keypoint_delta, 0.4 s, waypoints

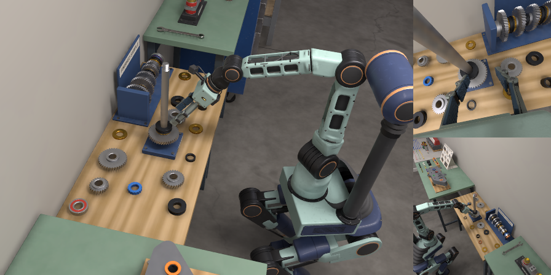R -6 1006 1198, -58 81 12, 20 0 98, 73. Base. Camera 1136, 6 68 73, 100 -9 0

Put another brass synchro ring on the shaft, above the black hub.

R510514635491500561544500529 B500500500
